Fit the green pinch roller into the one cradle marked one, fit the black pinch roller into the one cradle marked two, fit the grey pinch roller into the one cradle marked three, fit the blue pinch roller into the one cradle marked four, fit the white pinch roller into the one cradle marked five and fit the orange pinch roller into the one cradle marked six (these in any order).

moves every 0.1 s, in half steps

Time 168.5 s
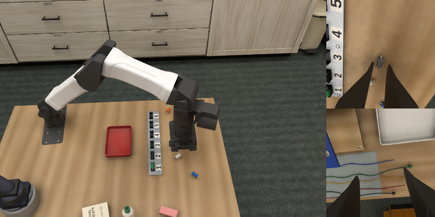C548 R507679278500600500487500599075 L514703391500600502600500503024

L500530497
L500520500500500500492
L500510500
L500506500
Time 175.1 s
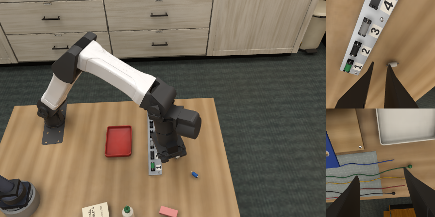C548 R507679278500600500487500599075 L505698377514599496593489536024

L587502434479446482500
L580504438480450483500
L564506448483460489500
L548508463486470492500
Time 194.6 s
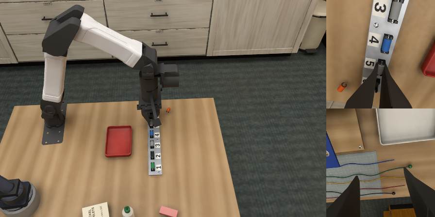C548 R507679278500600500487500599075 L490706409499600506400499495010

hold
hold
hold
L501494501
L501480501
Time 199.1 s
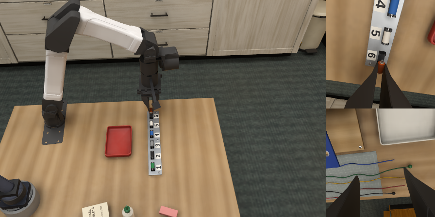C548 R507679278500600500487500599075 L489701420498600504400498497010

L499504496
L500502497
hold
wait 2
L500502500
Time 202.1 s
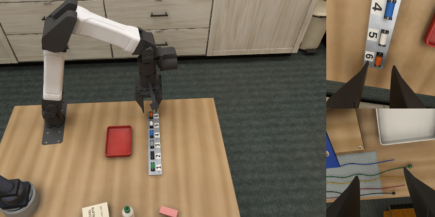C548 R507679278500600500487500599075 L488698419499600504400499497040

L472442497
L467452499
L472466497501500501500
L479480499
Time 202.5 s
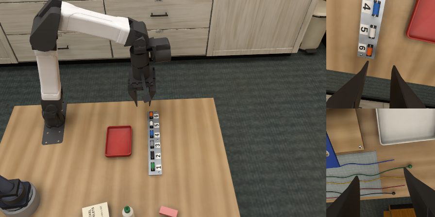C548 R507679278500600500487500599075 L482690419498600504400498497040

hold
L496496499
hold
hold
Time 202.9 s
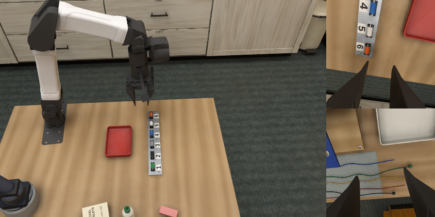C548 R507679278500600500487500599075 L481689419498600504400498497040

hold
hold
hold
hold
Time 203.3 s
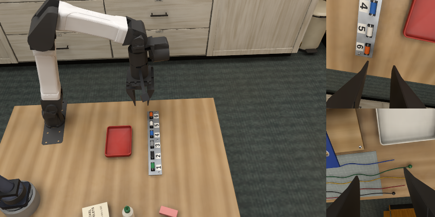C548 R507679278500600500487500599075 L481689419498600504400498497040

hold
hold
hold
hold
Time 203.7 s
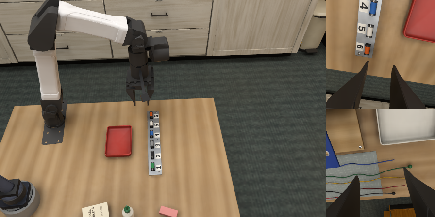C548 R507679278500600500487500599075 L481689419498600504400498497040

done
